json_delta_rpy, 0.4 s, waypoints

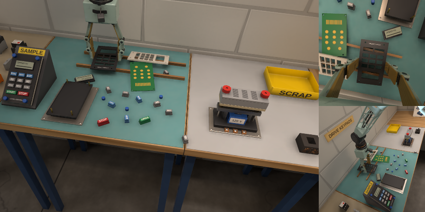R 876 -140 44, 0 0 -100, -10 100 0, 104. Camera -35 -448 669, 71 5 -70, 13 -99 6

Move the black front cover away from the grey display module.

{"arm": {"position": {"x": 1.0, "y": 0.0, "z": -11.6}, "rotation": {"roll": 0.0, "pitch": 0.0, "yaw": 0.1}, "grip": 0.56}}
